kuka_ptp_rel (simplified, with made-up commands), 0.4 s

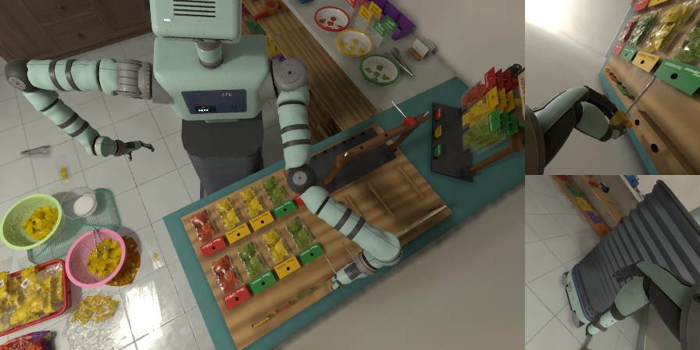R joints -29 95 -35 122 -81 41 40, 63 -379 711, 1 0 -100, -50 87 -1, 81, tips 13 -10 103, 18 89 104, 3 90 105. L joints 81 10 88 55 16 -118 -74, 648 357 882, 22 9 -97, -42 91 -1, 19, tips 12 -24 105, 18 -54 106, 4 -56 105. Torso joints 221. Base. Camera 655 73 1749, -40 7 -91, 8 100 4

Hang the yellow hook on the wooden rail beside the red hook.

R: PTP_REL {A1 -0.06, A2 0.09, A3 0.08, A4 0.04, A5 0.14, A6 -0.02, A7 -0.07}
L: PTP_REL {A1 5.76, A2 -0.19, A3 7.80, A4 16.51, A5 6.62, A6 -7.20, A7 -6.32}
L: GRIP(3.4)
L: SET_thumb({thumb_x 0.1, thumb_y -1.2, thumb_z -0.3})
